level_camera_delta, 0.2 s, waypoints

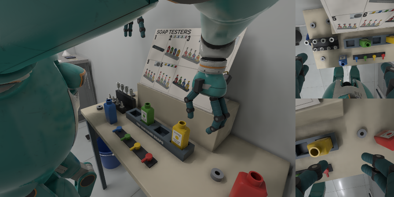R 156 236 331, 0 100 -1, 51 -1 -86, 59, tips 0 -39 146, 12 38 147, -12 38 147. L -58 9 669, 0 100 0, 52 0 -85, 126, tips 0 75 145, 12 -74 147, -12 -74 147. Base. Camera 427, 0 44 90, 100 0 0

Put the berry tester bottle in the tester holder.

R500500500500500500501t500500500i500500500m500500500 L500500500 B489503449
